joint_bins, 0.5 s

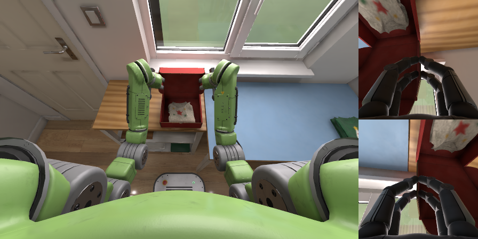R joints -6 -6 49 90 140 120 45, 595 -143 245, 57 7 -82, -16 99 -2, 0, tips 18 -6 146, 18 7 146, -18 6 147, -18 -9 147. L joints -9 -3 45 91 139 121 46, 600 117 244, 57 -9 -82, 19 98 3, 0, tips 19 7 146, 18 -5 146, -18 -5 147, -18 10 147. Torso joints 711. Base. Head 0 62. Camera 97 0 779, 47 0 -88, 0 -100 0

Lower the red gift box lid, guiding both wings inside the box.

107 129 124 131 95 128 180 0 128 128 128 128 128 128 128 128 128 128 128 128 108 129 124 130 96 127 179 0 128 128 128 128 128 128 128 128 128 128 128 128 128 128 128 128 128 128
